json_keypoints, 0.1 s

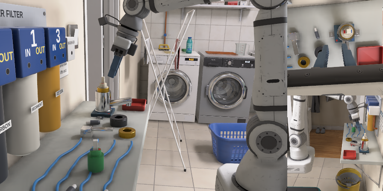R 528 -143 156, 33 -1 -94, -6 -100 -1, 29. Camera 424 739 311, 0 -97 -25, -100 -1 3
{"arm": {"points": [487.6, -141.8, 269.1, 529.0, -118.5, 156.2, 526.2, -167.3, 155.7]}}

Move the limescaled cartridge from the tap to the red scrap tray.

{"arm": {"points": [495.3, -169.1, 273.7, 544.3, -146.9, 163.7, 541.1, -195.6, 163.2]}}
